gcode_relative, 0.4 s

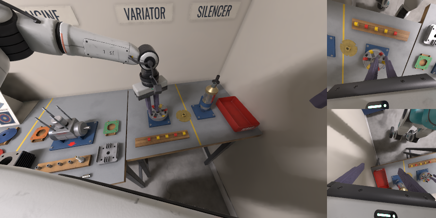R 372 -347 1173, 0 0 -100, 0 100 0, 128. L 477 134 923, 1 0 -100, -68 73 -1, 23. Base. Head 11 49. Camera 146 15 1336, 64 13 -76, 20 -98 0

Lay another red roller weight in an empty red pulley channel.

T2 G91 G1 X-72.5 Y-0.4 Z-20.1 A-0.3 B0.3 C-11.5 S23.0
